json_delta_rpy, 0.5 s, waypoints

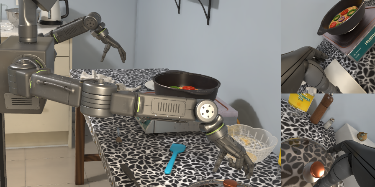R 691 -442 107, 0 0 -100, 94 -33 0, 81, tips 12 -8 104, 20 85 106, 6 87 105, -8 34 55, -17 33 50. L 364 436 225, 0 0 -100, -100 0 0, 81, tips 13 10 103, 18 -89 104, 3 -90 105, -11 -90 102, -24 -88 86. Base. Camera 306 -1586 682, 9 95 -29, 100 -8 5

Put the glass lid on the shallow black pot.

{"right": {"position": {"x": -0.1, "y": 0.8, "z": -43.7}, "rotation": {"roll": -0.1, "pitch": -0.4, "yaw": -0.5}, "grip": 0.68, "thumb": {"thumb_x": 0.2, "thumb_y": 14.6, "thumb_z": 0.5}, "index": {"index_x": -0.1, "index_y": -9.3, "index_z": -0.5}, "middle": {"middle_x": 0.0, "middle_y": -16.9, "middle_z": 0.0}, "ring": {"ring_x": 0.0, "ring_y": -0.7, "ring_z": 0.1}, "little": {"little_x": 0.2, "little_y": -0.1, "little_z": 0.0}}, "left": {"position": {"x": 0.1, "y": 0.2, "z": -0.1}, "rotation": {"roll": -0.1, "pitch": 0.0, "yaw": 0.0}}, "base": {"forward": 0.1, "left": 0.2, "turn_left": 0.0}}
